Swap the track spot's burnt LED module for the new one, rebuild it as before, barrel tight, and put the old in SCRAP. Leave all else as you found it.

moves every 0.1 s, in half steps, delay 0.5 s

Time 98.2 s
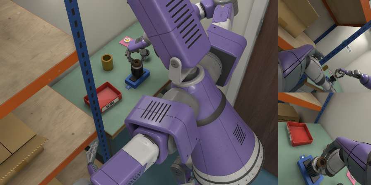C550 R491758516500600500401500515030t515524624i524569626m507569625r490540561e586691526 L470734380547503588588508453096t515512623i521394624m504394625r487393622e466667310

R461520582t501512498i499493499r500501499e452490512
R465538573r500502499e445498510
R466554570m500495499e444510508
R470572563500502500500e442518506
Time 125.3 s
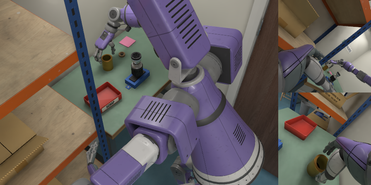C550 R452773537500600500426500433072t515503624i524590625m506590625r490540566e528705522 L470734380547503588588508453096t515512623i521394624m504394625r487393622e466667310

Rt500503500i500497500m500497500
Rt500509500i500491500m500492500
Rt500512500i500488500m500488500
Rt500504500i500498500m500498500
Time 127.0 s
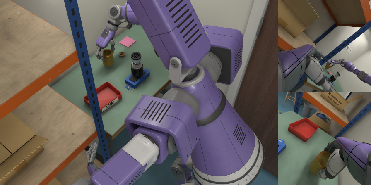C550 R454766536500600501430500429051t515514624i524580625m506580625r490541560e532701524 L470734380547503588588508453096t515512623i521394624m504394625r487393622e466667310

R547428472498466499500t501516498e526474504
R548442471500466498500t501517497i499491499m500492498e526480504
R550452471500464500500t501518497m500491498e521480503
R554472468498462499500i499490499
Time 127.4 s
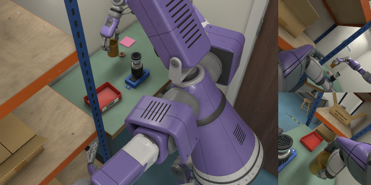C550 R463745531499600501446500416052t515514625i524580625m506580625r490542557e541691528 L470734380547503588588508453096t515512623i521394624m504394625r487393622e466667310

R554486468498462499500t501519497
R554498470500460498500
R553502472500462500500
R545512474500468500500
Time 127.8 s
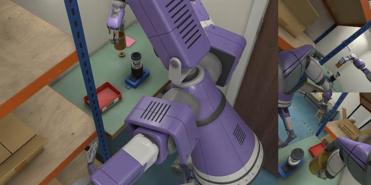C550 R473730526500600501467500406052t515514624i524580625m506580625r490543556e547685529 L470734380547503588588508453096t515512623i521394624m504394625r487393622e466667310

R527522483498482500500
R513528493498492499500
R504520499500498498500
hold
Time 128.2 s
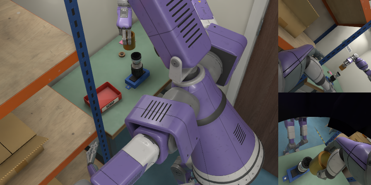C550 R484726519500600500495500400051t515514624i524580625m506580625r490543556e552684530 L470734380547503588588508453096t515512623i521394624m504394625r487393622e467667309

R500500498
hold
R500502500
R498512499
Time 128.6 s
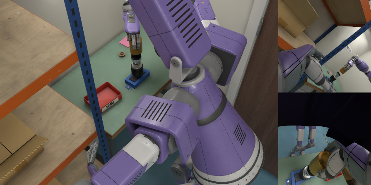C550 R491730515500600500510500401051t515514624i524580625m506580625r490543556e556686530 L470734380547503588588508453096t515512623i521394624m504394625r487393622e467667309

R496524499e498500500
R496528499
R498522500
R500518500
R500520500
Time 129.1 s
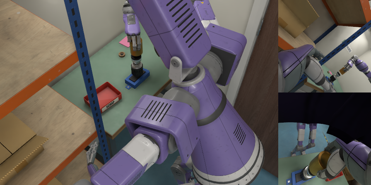C550 R491731515500600500511500401051t515514624i524580625m506580625r490543556e556687530 L470734380547503588588508453096t515512623i521394624m504394625r487393622e467667309

R500526500
R500534500
R502540500
R502542500
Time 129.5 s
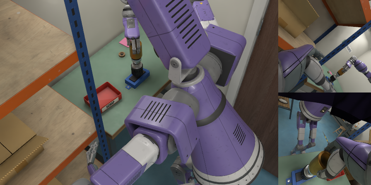C550 R490736515500600500510500401051t515514624i524580625m506580625r490543556e555687530 L470734380547503588588508453096t515512623i521394624m504394625r487393622e466667310

R500538500
R500530500
R500522500
R500518500
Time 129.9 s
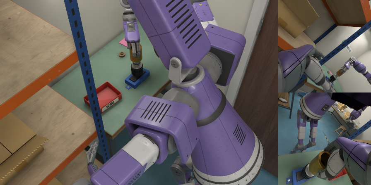C550 R490742515500600500510500401051t515514624i524580625m506580625r490543556e555689530 L470734380547503588588508453096t515512623i521394624m504394625r487393622e466667310

R500510500
hold
hold
R500502500500522500500
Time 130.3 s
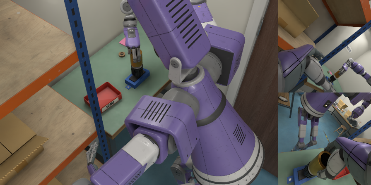C550 R490750515500600500510500401051t515514624i524580625m506580625r490543556e555692530 L470734380547503588588508453096t515512623i521394624m504394625r487393622e466667310

R500502500500548500500e540492502
R500502502500576500500
R500502502500598500500
R500502502500608500500
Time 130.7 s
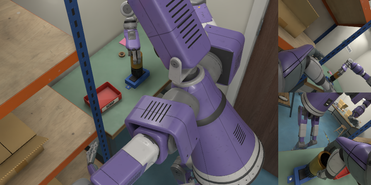C550 R490752515500600500510500401051t515514624i524580625m506580625r490543556e555693530 L470734380547503588588508453096t515512623i521394624m504394625r487393622e466667310

R500502502500610502500
R500502502500604502500
R502502501500594500500
R502502501500590500500
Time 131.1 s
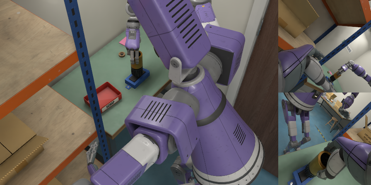C550 R490752515500600500479500402051t515514624i524580625m506580625r490543556e562692530 L470734380547503588588508453096t515512623i521394624m504394625r487393622e466667310

R502502501500586500500
R502502500500584500500
R500502502500584500500
R500502502500586500500
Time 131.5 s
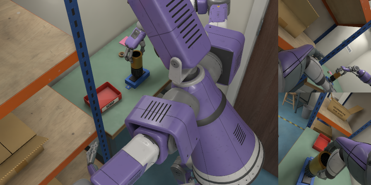C550 R490752515500600500418500443051t515514624i524580625m506580625r490543556e581692528 L470734380547503588588508453096t515512623i521394624m504394625r487393622e466667310

R500502502500594500500e454500514
R500502502500602500500
R500502502500610500500
R500502500500612500500t502518498i498490499m501491498e385508517
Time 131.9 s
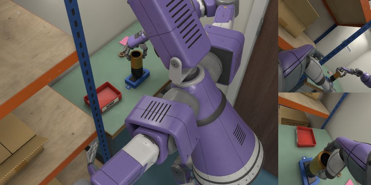C550 R491752515501600500400501503051t514514624i524580625m506580625r490543556e588691526 L470734380547503588588508453096t515512623i521394624m504394625r487393622e466667310

R500502500501614498500
R500502500501612498500
R500502500500612498500e386496491
R500502498500610498500t503520497e398466487
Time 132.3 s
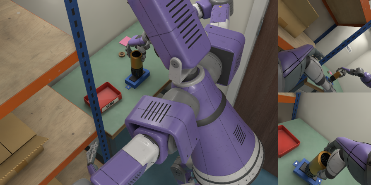C550 R491752515500600499423500564051t514514624i524580625m506580625r490543556e580692528 L470734380547503588588508453096t515512623i521394624m504394625r487393622e466667310

R500502498499604496500e414452485
R500502498500584498500e438458485
R500500500500558498500e460470487
R500500500500528498500
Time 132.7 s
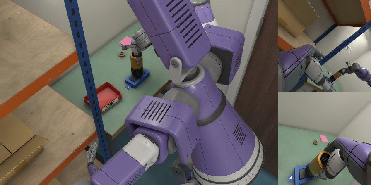C550 R491752515499600500503500600051t514513624i524579625m506579625r490543556e551694530 L470734380547503588588508453096t515512623i521394624m504394625r487393622e466667310

hold
hold
Rt502516498i498492499m500493499
Rt501507500i499497500m500497500
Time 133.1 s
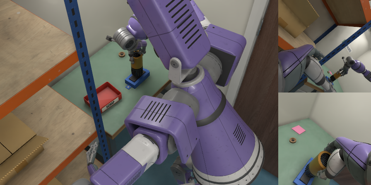C550 R491752515499600500560500580051t515513624i524579625m506579625r490543556e540687528 L470734380547503588588508453096t515512623i521394624m504394625r487393622e466667310

R498502500t500499500i500501500m500501500e498490499
R498502500500502500500t500499500e498488499
Rt500499500i500502500m500502500
Rt500498500i500502500m500502500
Rt500496500i500505500m500504500
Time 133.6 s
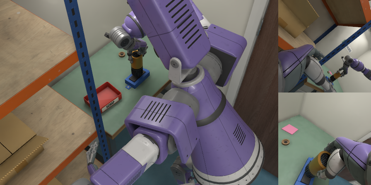C550 R491752515500600500569500573052t515513624i524580625m506579625r490543556e537685527 L470734380547503588588508453096t515512623i521394624m504394625r487393622e466667310

Rt500495500i500505500m500506500r500498505
Ri500504500m500504500r500499505
Rr500500506
Rr500499505
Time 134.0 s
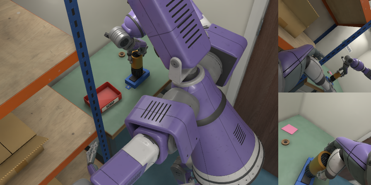C550 R491752515500600500570500572056t515511625i524582626m506582625r490543556e537684526 L470734380547503588588508453096t515512623i521394624m504394625r487393622e466667310

Rr500499505
R498498500500498500500r500499503e498488499
R498498500500482500500e501470498
R500498500500460500500e510466500
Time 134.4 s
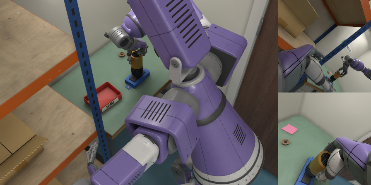C550 R491752515500600500569500572066t515506625i524587626m506587625r490541560e537684526 L470734380547503588588508453096t515512623i521394624m504394625r487393622e466667310

R500500502500430500500
R502502501500406500500
R500498500500392500500
R500500500500392500500
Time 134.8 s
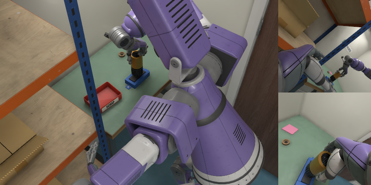C550 R490752515500600500568500573066t515506625i524587626m506587625r490540566e536683526 L470734380547503588588508453096t515512623i521394624m504394625r487393622e466667310

R500500500500392500500
R502500500500390500500
R502500500500390500500
R500500500498392500500
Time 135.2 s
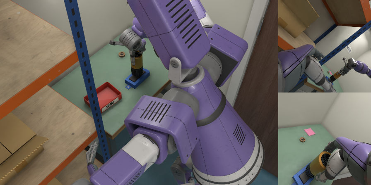C550 R491752515500600500520500598067t515506625i524587626m506587625r490540566e543678528 L470734380547503588588508453096t515512623i521394624m504394625r487393622e466667310

R500500502498398500500
R501500504499404502500
R500500502499412502500
R499500502498418500500
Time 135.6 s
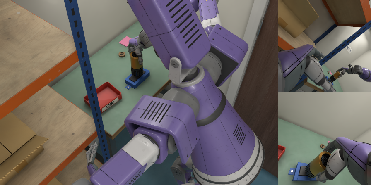C550 R491752515501600500444500583067t515506625i524587626m506587625r490540566e565681530 L470734380547503588588508453096t515512623i521394624m504394625r487393622e466667310

R499500502498422500500
R499500502500420500500
R499500502500418502500e471500507
R498498500500418502500
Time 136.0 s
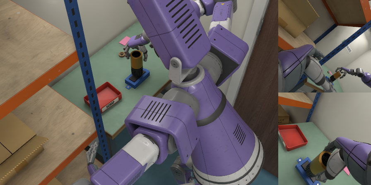C550 R491752515501600500402501517067t515506625i524587626m506587625r490540566e586688526 L470734380547503588588508453096t515512623i521394624m504394625r487393622e466667310

R500500500498408500500
R500498498500396500500
R500500498500390500500
R500500498500390500500
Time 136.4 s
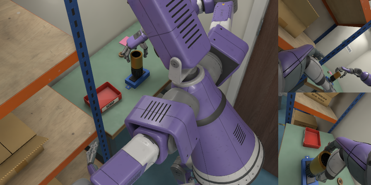C550 R491752515501600500405501469067t515506625i524587626m506587625r490540566e585687527 L470734380547503588588508453096t515512623i521394624m504394625r487393622e466667310

R500500500500388500500
R500500500500388500500e396496495
R500502500501388498500
R500502500501388498500e409486484
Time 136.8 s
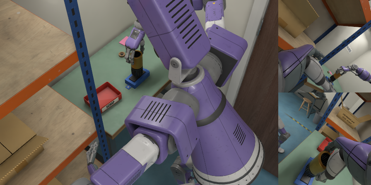C550 R491752515500600500446500416067t515506625i524587626m506587625r490540566e574687530 L470734380547503588588508453096t515512623i521394624m504394625r487393622e466667310

R500502500502390500500
R500498502502390500500e435484481
R500500500504406499500
R500500500504428499500
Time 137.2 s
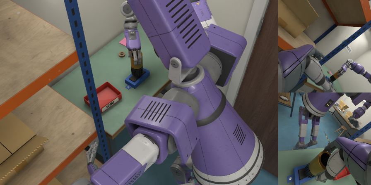C550 R491752515499600499523499403067t515506625i524587626m506587625r490540566e554687530 L470734380547503588588508453096t515512623i521394624m504394625r487393622e466667310

R500500502502458500500
R500500502
hold
hold
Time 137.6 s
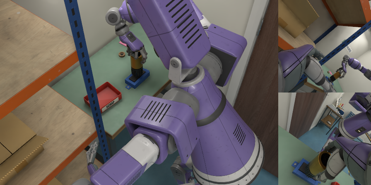C550 R491752515500600499584500446067t515506625i524587626m506587625r490540566e538685527 L470734380547503588588508453096t515512623i521394624m504394625r487393622e466667310

Rt500501500i500499500m500498500
Rt500506500i500493500m500495500
Rt500510500i500490500
Rt500504500i500496500m500495500
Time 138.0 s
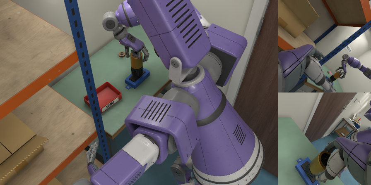C550 R490752515500600500595500470067t515506625i524587626m506587625r490540566e534684525 L470734380547503588588508453096t515512623i521394624m504394625r487393622e466667310

Rt500503500m500495500
Ri500498500m500499500
Rt501514498i499492499m500495499r500500498
Rt502525495i499486498m500489497r500500497
Rt502530493i499484497m500486496
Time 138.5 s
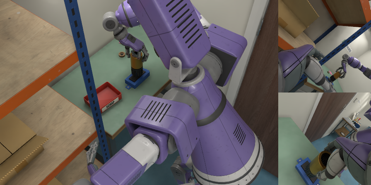C550 R491752515500600500595500469055t515512625i524581626m506582625r490540566e534684525 L470734380547503588588508453096t515512623i521394624m504394625r487393622e466667310

R500500500500518500500t502527495i499485498m500487497r500500497
R500498500500540500500i498484498m500486497r500500497e509498504
R500500500500570500500t502524496i498486498m499487498
R500500500500594500500t502521496i498488498m499489498r500501497
R500500500500606500500t502518497i499490498m499491498e558508516
R500500500500608500500t502516498i499491499m500492499r500501497
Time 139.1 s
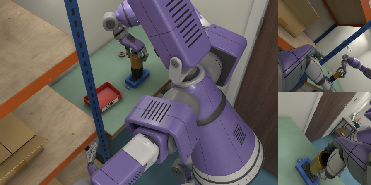C550 R490752515500600500595500469051t515515624i524580625m506580625r490540563e534684525 L470734380547503588588508453096t515512623i521394624m504394625r487393622e466667310

R500500500500608502500t502515498e582500514
R500500500499608502500r500501498
R500500502498610500500t501516498
R500500502500610500500
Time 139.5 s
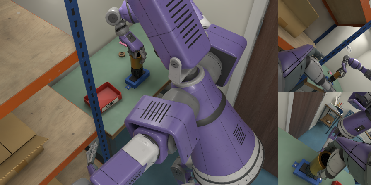C550 R491752515500600500564500423051t515514624i524579625m506580625r490541559e543686528 L470734380547503588588508453096t515512623i521394624m504394625r487393622e466667310

R500500500500608500500
R502500500500608502500e596500488
R502502500500600500500
R500502500500590500500
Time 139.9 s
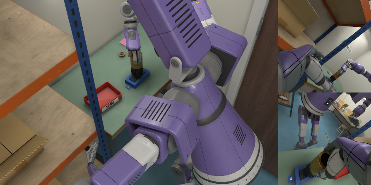C550 R490752515500600501500501400052t515514624i524579625m506580625r490542557e556686530 L470734380547503588588508453096t515512623i521394624m504394625r487393622e467667309

R500500500500582500500
R500502500500582500500
R500502500500580500500
R500500500500580500500
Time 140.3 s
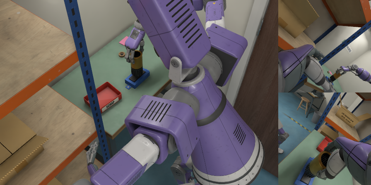C550 R491752515501600500429501430051t515513624i524579625m506580625r490542556e576687529 L470734380547503588588508453096t515512623i521394624m504394625r487393622e466667310

R500500500500584500500
R498500500500588500500
R498500500500598500500
R498500500500608500500e410500520
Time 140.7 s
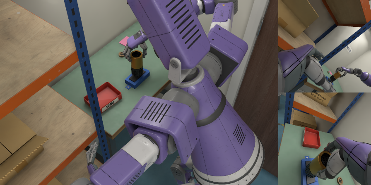C550 R491753515501600500401501484051t515513624i524579625m506580625r490542556e586689526 L470734380547503588588508453096t515512623i521394624m504394625r487393622e466667310

R498500500502610500500
R498502500502610500500e375492511
R498500500501610498500
R500500502500612498500e385496492
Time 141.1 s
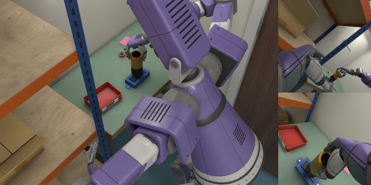C550 R491753515501600500409501541051t514513624i524579625m506580625r490542556e584689527 L470734380547503588588508453096t515512623i521394624m504394625r487393622e466667310

R500502500500610498500e400498486
R500502500500610498500e406478480
R500500498499592496500e429464481
R500500500499570496500e448466482
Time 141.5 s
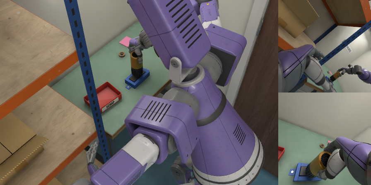C550 R491753515499600499464500593051t514513624i524579625m506580625r490542556e563688531 L470734380547503588588508453096t515512623i521394624m504394625r487393622e466667310

R500500500500542498500t503517498m500492498r500501500
hold
R500500500500504500500e495492497
hold
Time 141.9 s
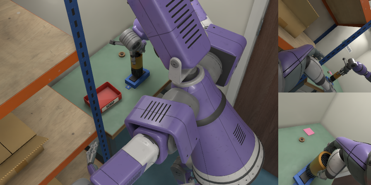C550 R491753515499600500541501591051t514513624i524579625m506580625r490542556e543686528 L470734380547503588588508453096t515512623i521394624m504394625r487393622e466667310

hold
Rt502515498i499492499m500493498
Rt501506500i499497500m500497500
Rt500499500i500501500m500501500
